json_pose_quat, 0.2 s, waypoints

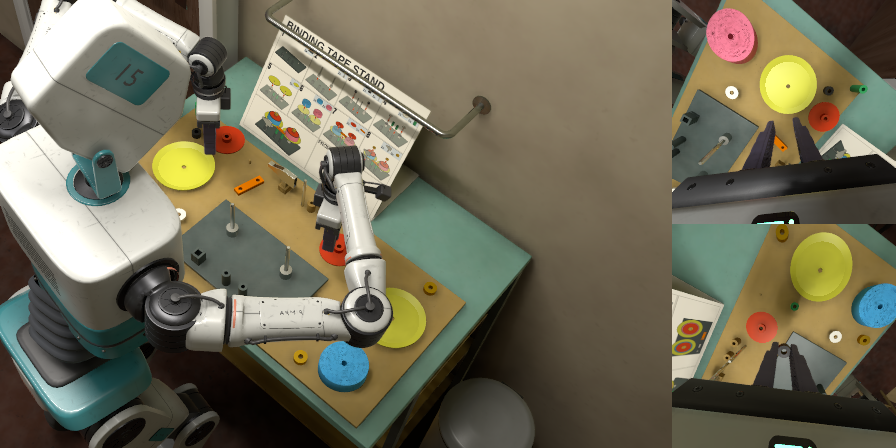R 471 -169 134, 1 0 -100, -85 -53 -1, 21. L 423 195 130, 0 0 -100, 59 80 0, 34. Base. Camera -263 -817 1574, 44 38 -82, 76 -64 11
{"right": {"position": [0.471, -0.169, 0.134], "rotation": [0.004, -0.874, 0.485, -0.004], "gripper": 0.021}, "left": {"position": [0.423, 0.195, 0.130], "rotation": [0.001, 0.313, 0.950, -0.001], "gripper": 0.034}, "base": [0.000, 0.000, 0.000]}

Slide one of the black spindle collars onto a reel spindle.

{"right": {"position": [0.414, -0.141, 0.156], "rotation": [0.002, -0.870, 0.494, 0.000], "gripper": 0.018}, "left": {"position": [0.450, 0.272, 0.085], "rotation": [0.000, 0.142, 0.990, 0.001]}}
